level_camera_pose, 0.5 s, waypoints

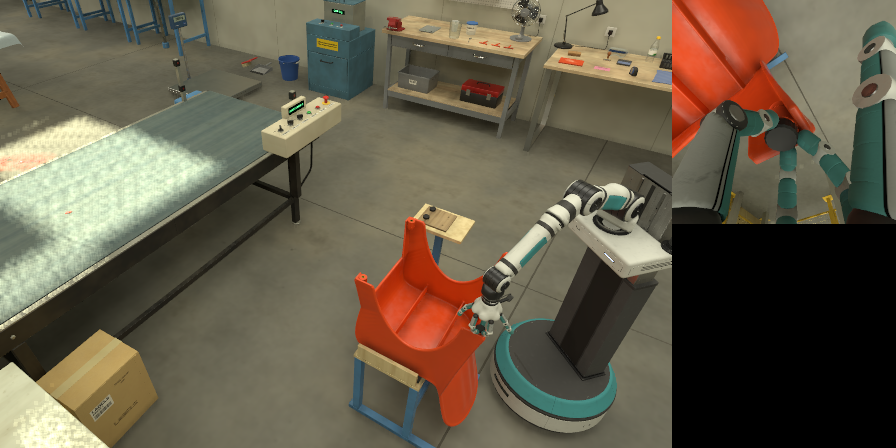R 533 1353 1092, -1 100 0, -49 0 -87, 27, tips 0 -22 146, 100 -33 140, 14 14 145, -9 20 146, -89 -29 145. Base. Camera 1840, 0 62 78, 100 0 0
R633838523499600500451500413027t500500500i500500500m500500500r500500500l500500500 B500500500

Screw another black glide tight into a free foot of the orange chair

R633838523499600500451500413012t502519489i501500500m485495494r498473487
